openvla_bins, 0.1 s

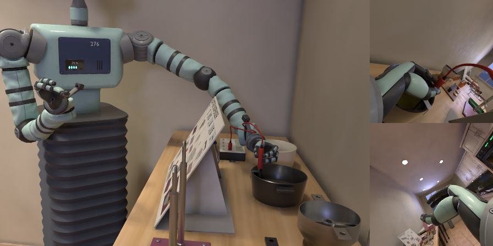R -306 -82 828, 68 6 -73, -65 -41 -64, 26, tips 13 20 104, 18 59 106, 4 59 105. L 224 97 994, -47 29 -83, -88 -18 44, 9, tips 13 -27 104, 19 -48 105, 4 -50 105. Base. Camera 438, 4 -97 -23

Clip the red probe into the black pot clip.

128 128 128 128 128 128 83 128 128 128 128 128 128 128 128 128 128 128 128 128 128 128 0 126 139 134 129 120 132 128 125 130 128 128 128
